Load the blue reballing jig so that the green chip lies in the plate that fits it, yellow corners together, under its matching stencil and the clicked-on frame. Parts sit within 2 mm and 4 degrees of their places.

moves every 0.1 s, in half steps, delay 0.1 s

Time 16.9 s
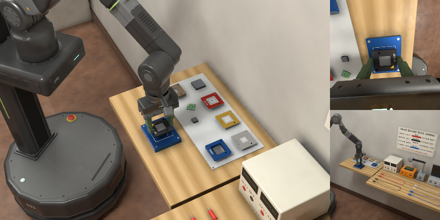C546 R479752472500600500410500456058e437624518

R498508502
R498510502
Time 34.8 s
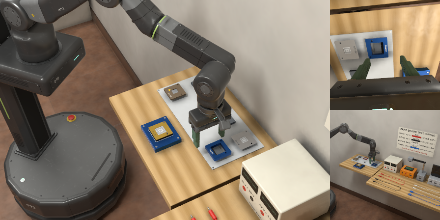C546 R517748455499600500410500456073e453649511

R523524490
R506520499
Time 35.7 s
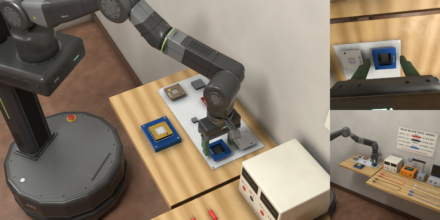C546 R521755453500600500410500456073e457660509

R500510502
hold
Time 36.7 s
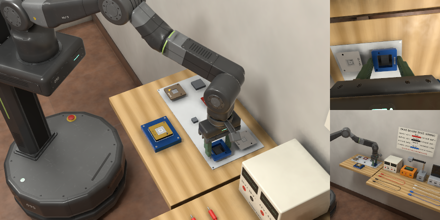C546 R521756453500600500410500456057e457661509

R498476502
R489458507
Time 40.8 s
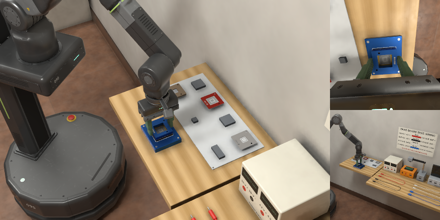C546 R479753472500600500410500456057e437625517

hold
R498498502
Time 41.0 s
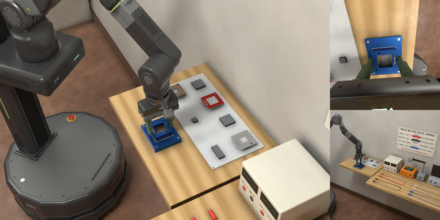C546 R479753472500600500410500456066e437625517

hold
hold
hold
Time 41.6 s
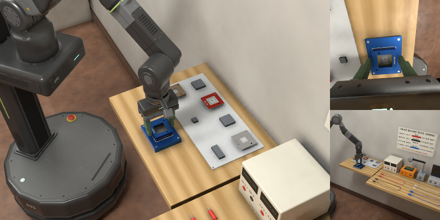C546 R479752472500600500410500456066e436623518

R500444500
R498434500
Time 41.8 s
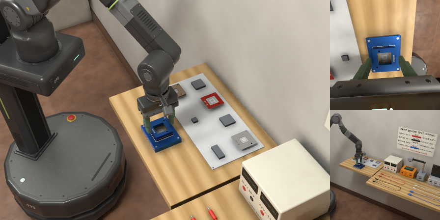C546 R479747472500600500410500456066e434620519

R498434502
R500442502
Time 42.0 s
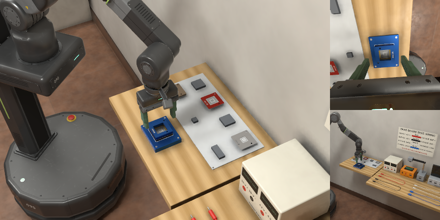C546 R479742472500600500410500456080e432619520

R500452502
R498466502
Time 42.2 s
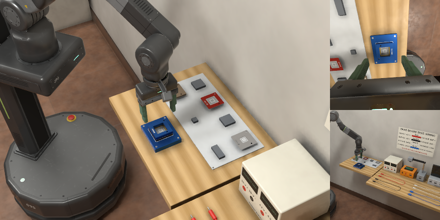C546 R479734472500600500410500456080e429615523

R498478500
R500490500
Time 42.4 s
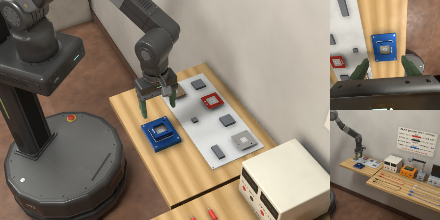C546 R479732472500600500410500456080e428614523

hold
R498498502
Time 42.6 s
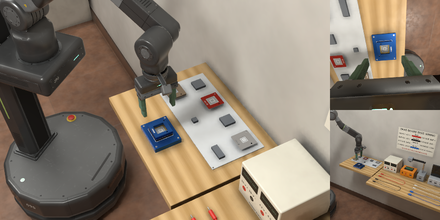C546 R479730472500600500410500456080e428614523

hold
hold
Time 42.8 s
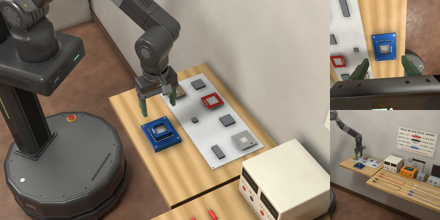C546 R479730472500600500410500456080e428614523

hold
hold
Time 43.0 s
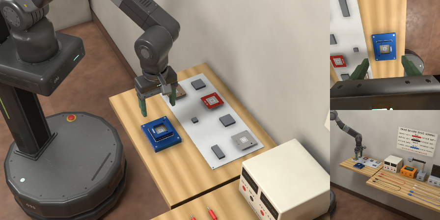C546 R479730472500600500410500456080e428614523

hold
hold
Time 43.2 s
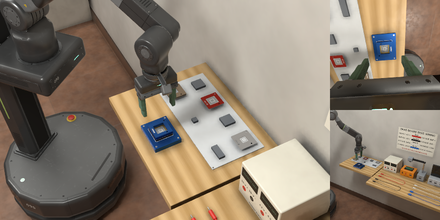C546 R479730472500600500410500456080e428614523

hold
hold
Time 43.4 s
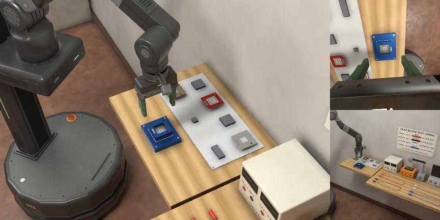C546 R479730472500600500410500456080e428614523

done
